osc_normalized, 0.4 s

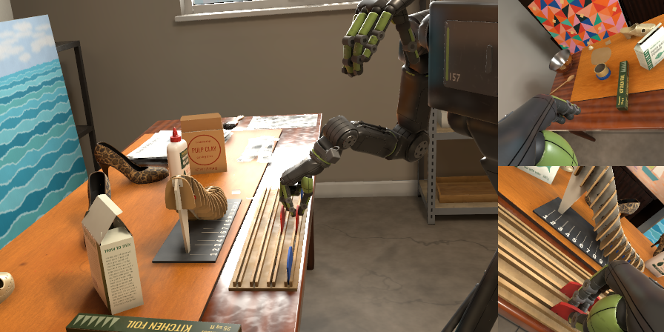R 387 -269 65, 5 -3 -100, 87 -50 6, 1, tips 15 37 125, 24 53 126, 7 53 126, -10 40 66, -22 39 59. L 444 185 484, 0 0 -100, -100 0 0, 96, tips 15 12 123, 21 -106 124, 4 -106 125, -13 -107 122, -28 -104 102. Base. Camera 967 943 625, -34 -89 -31, -92 38 -8

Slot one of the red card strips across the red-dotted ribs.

[0.003, -0.004, 0.089, 0.000, 0.000, 0.000, 1.00, 0.012, 0.104, -0.041, -0.010, -0.028, -0.022, -0.006, -0.016, -0.023, 0.000, 0.000, -0.020, 0.001, 0.007, -0.023, 0.000, 0.000, 0.000, 0.000, 0.000, 0.000, -1.00, 0.000, 0.000, 0.000, 0.000, 0.000, 0.000, 0.000, 0.000, 0.000, 0.000, 0.000, 0.000, 0.000, 0.000, 0.000, 0.000, 0.000, 0.000]
